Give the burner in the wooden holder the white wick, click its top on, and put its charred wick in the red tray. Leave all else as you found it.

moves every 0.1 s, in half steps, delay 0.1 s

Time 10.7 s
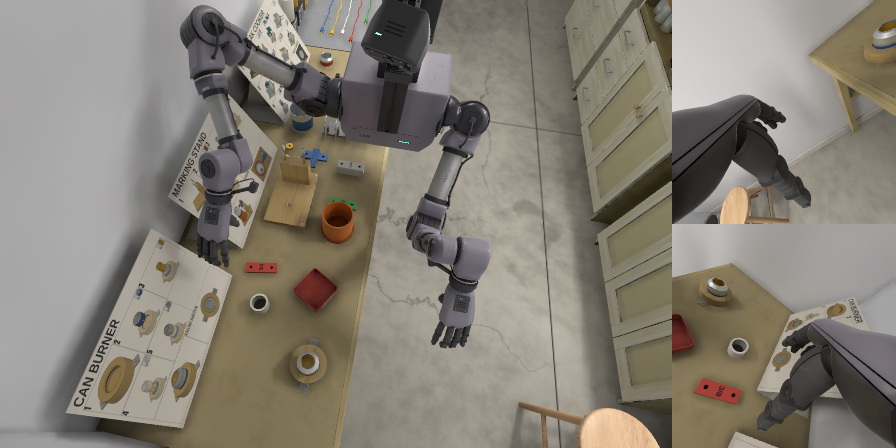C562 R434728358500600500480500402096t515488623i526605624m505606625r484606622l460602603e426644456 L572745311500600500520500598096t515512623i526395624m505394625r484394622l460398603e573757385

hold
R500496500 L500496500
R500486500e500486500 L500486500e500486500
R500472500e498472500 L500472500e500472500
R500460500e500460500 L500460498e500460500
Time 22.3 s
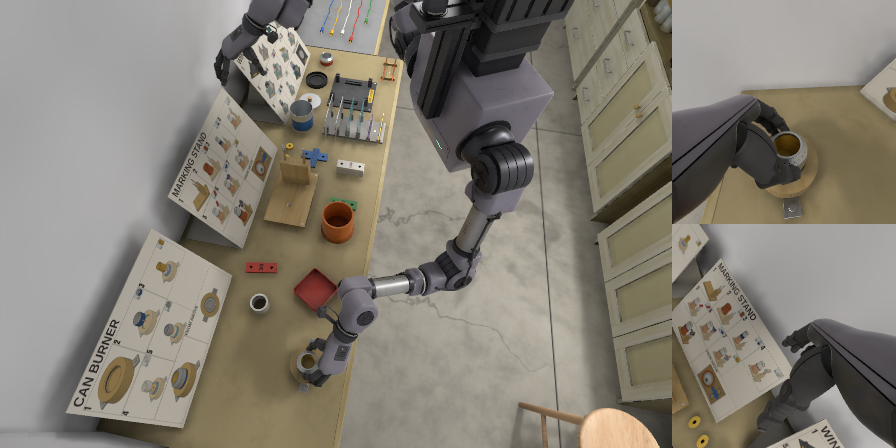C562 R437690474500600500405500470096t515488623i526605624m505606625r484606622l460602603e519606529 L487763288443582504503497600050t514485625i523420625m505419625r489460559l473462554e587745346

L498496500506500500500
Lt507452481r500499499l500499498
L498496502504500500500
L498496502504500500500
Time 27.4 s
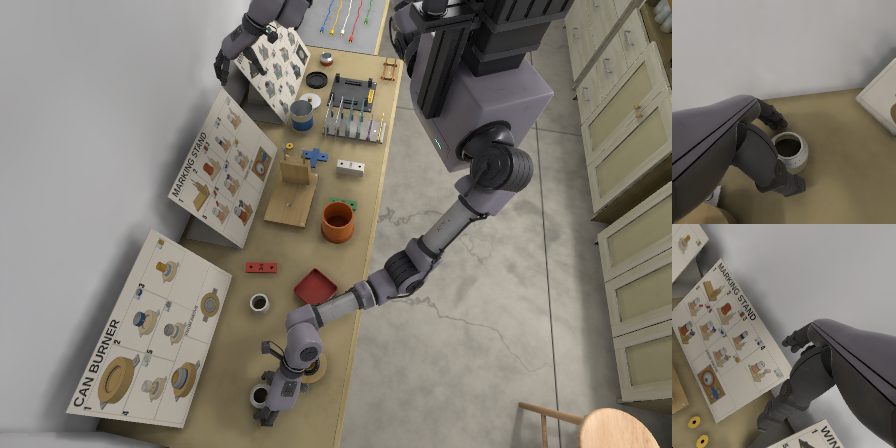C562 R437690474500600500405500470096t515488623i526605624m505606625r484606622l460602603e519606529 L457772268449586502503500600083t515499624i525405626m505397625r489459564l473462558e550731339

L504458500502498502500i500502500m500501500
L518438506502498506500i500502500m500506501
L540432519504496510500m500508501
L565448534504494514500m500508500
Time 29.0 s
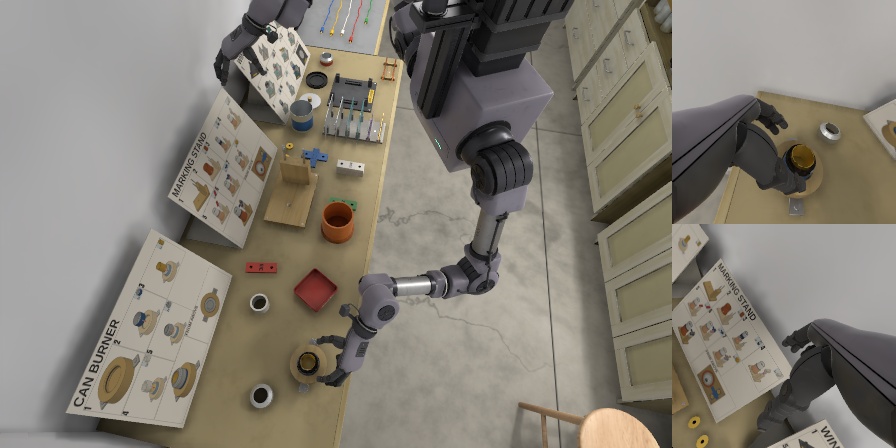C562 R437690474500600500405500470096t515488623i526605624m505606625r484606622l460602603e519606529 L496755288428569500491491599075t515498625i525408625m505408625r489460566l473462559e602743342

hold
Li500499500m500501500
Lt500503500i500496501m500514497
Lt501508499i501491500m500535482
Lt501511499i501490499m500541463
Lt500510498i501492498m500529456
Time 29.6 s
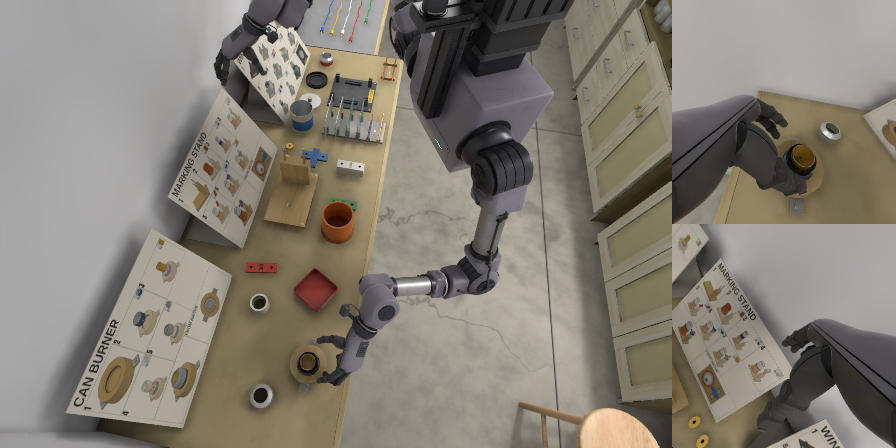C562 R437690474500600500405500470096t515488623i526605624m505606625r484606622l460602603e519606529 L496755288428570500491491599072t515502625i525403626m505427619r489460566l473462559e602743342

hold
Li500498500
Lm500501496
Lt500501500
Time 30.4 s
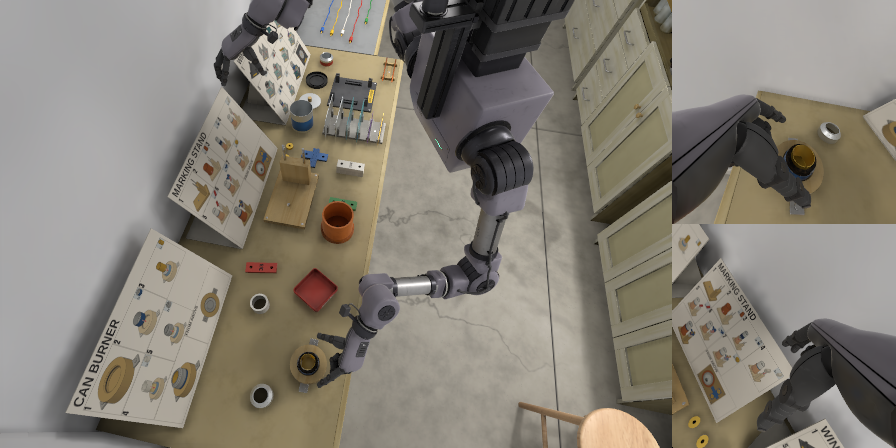C562 R437690474500600500405500470096t515488623i526605624m505606625r484606622l460602603e519606529 L496755288428570500491491599072t515513623i526395624m505457574r489460566l473462559e602743342

L484518498t500497501i499506501
L470534497t500494501i499510501
L464538501t500491501i499511500
L472532501t500490501i499510500
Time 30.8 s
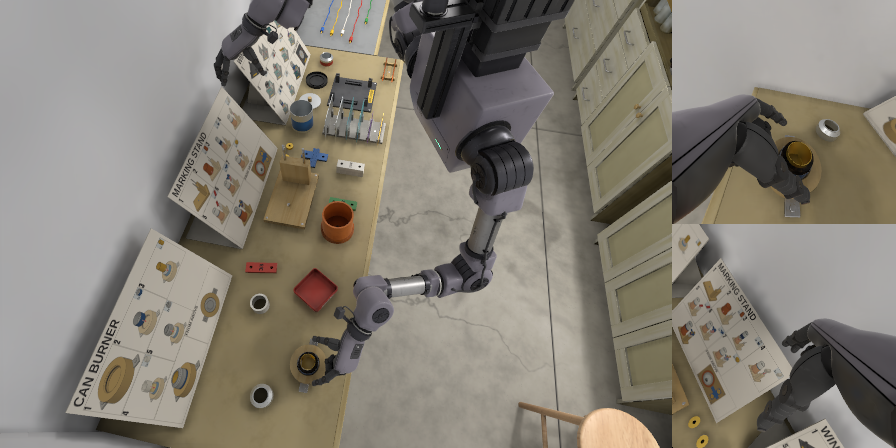C562 R437690474500600500405500470096t515488623i526605624m505606625r484606622l460602603e519606529 L492760288428570500491491599062t515508624i525404626m505457574r489460566l473462559e598744344

L478526499t500490500i499505500
L484518500t500489500i499506500
Lt500496500i499507500
L498502500502500500500t501481500i498523498m500500498r500500498l500500498
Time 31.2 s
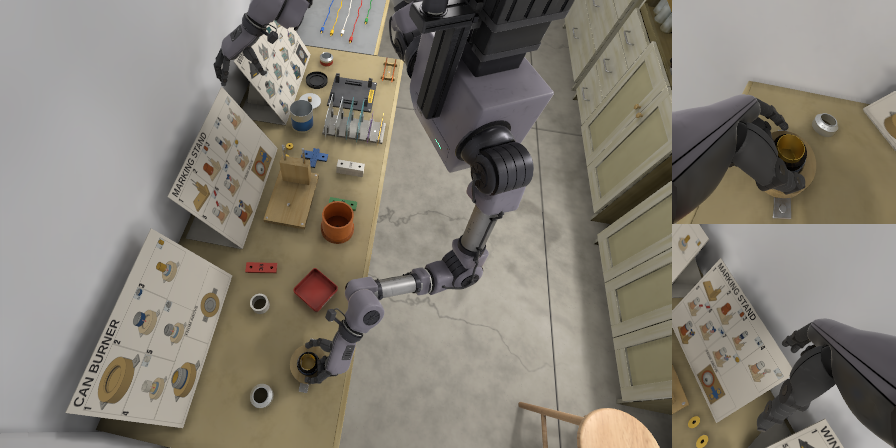C562 R437690474500600500405500470096t515488623i526605624m505606625r484606622l460602603e519606529 L488765288428570500491491599045t515494624i524413625m505457574r489460566l473462559e593746347

L500500500t500498500i500501500m500500501r500500501l500500501
Lm500500501r500500501l500500501
Li501490500
Li500497500
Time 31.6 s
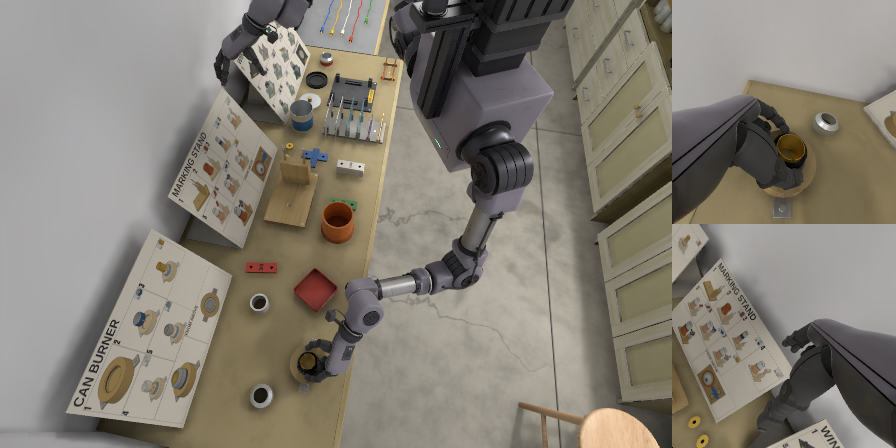C562 R437690474500600500405500470096t515488623i526605624m505606625r484606622l460602603e519606529 L488765288428569501491490599039t515491625i524417625m505457574r489460566l473462560e593746347

Lt500498500i499506500
Lt500494500i499510500
Lt500491500i499512500
Lt500490500i500505500
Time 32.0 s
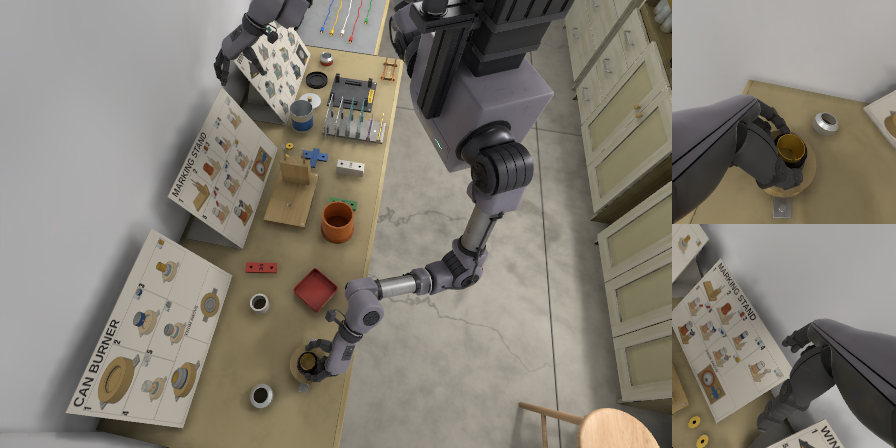C562 R437690474500600500405500470096t515488623i526605624m505606625r484606622l460602603e519606529 L488765288428569501491490599033t515488625i523423625m505457575r489460566l473462560e593746347

Lt500501500i500501500
Lt501497500i500507499m500500498r500500499l500500499
Lt501491499i499513498m500500497r500500497l500500497
Lt501487498i499514497m500500497
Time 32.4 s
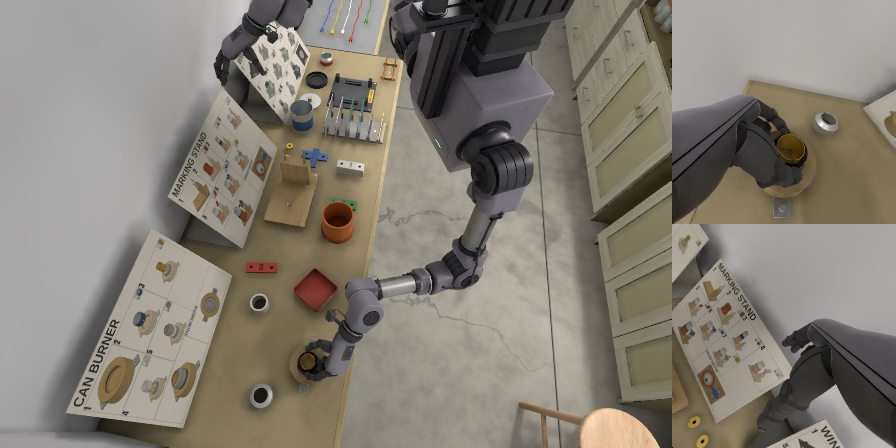C562 R437690474500600500405500470096t515488623i526605624m505606625r484606622l460602603e519606529 L488765288428569501491490599031t515487625i523425626m505456573r489460565l473462559e593746347

L500488502t501484498i499516497m500500497r500500497l500500497
L500466502m500500497r500500497
L500450500m500500497l500500498
L500444500t503485498m500500497r500500497l500500498
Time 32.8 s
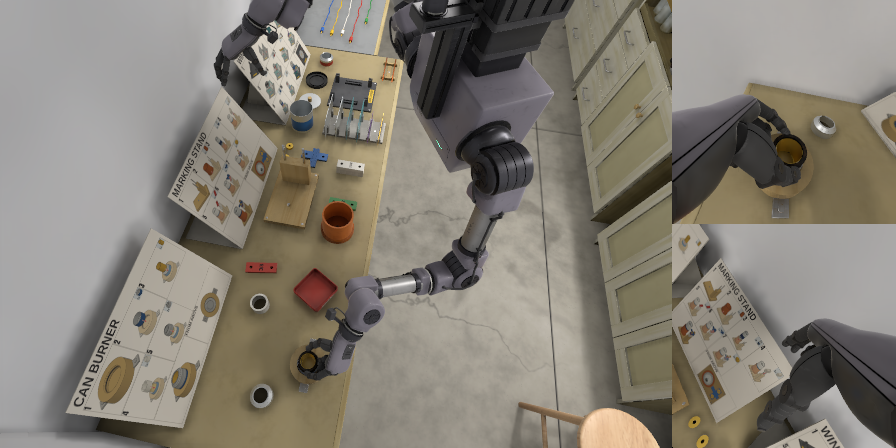C562 R437690474500600500405500470096t515488623i526605624m505606625r484606622l460602603e519606529 L488760288428569501491490599030t513486624i523425626m505456569r489460561l473462556e593745347

L500448512500508500500
L501456536498520498500m500500497r500499497l500499498
L505474556498530498500
L506494568498536498500m500500497r500499498l500499498
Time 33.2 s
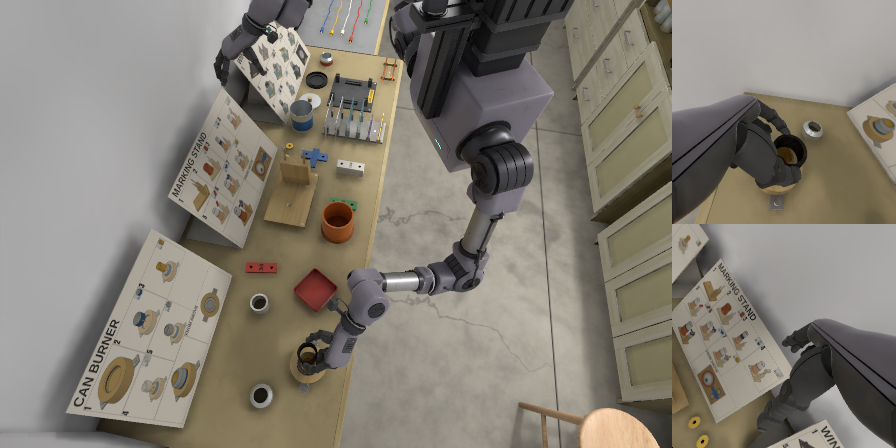C562 R437690474500600500405500470096t515488623i526605624m505606625r484606622l460602603e519606529 L488750293429570507500491600030t514486624i523426626m505456566r488459558l473462553e593745344

L504508568500538498500
L502512568500538498500
L502512566500538498500t503485498m500499499r500499499l500499499
L502512566498540498500
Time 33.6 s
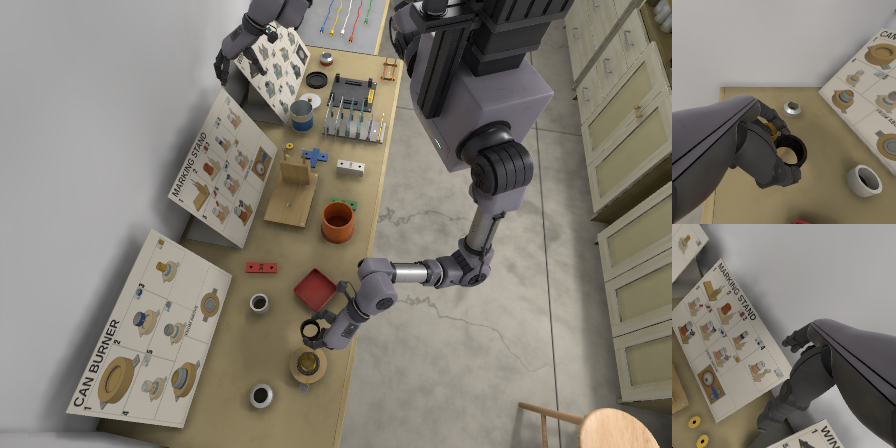C562 R437690474500600500405500470096t515488623i526605624m505606625r484606622l460602603e519606529 L489751308434571524526491596030t514486624i523426626m505456563r488458556l473461552e598746348

L502512564498540496500
L502510564500538496500
L504512568500538498500
L504512572500538498500
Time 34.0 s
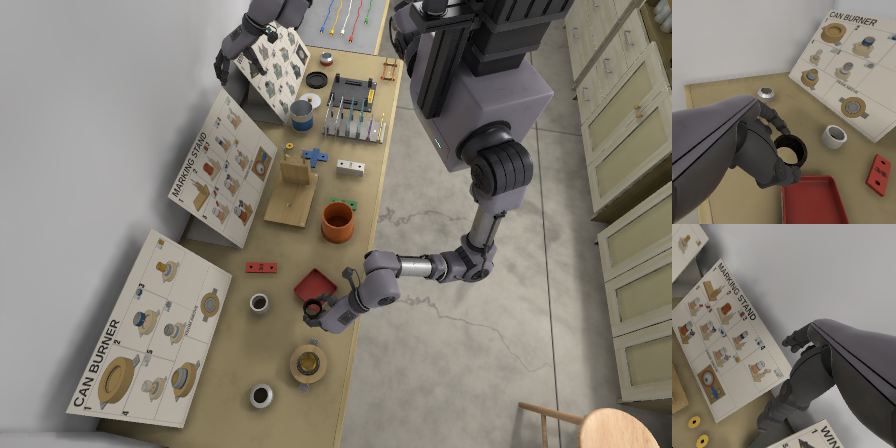C562 R437690474500600500405500470096t515488623i526605624m505606625r484606622l460602603e519606529 L490754322445573540551492586031t515486625i523426626m505455563r488457556l472460551e601746352

L502518576500534498500
L502526574500528498500
L503526554500518498500
L501514526
